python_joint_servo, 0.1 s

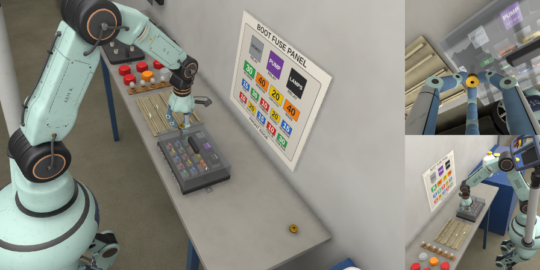R joints -15 18 110 -3 44 169, 428 113 973, 1 0 -100, -88 -47 -1, 22, tips 0 -19 146, 16 9 147, -17 9 147. Torso joints 278. Base. Camera 61 -675 1753, 37 63 -69, 89 -44 7
arm.servo_j([-0.255, 0.316, 1.921, -0.055, 0.765, 2.944])
arm.gripper.move(0.022)
arm.move_thumb(0.000, -0.019, 0.146)
arm.move_index(0.016, 0.009, 0.147)
arm.move_middle(-0.017, 0.009, 0.147)
torso.move(0.278)
base.move(0.000, 0.000, 0.000)

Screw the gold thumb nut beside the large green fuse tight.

arm.servo_j([-0.255, 0.315, 1.921, -0.054, 0.767, 2.874])
arm.gripper.move(0.027)
arm.move_thumb(0.000, -0.023, 0.146)
arm.move_index(0.019, 0.012, 0.147)
arm.move_middle(-0.020, 0.011, 0.147)
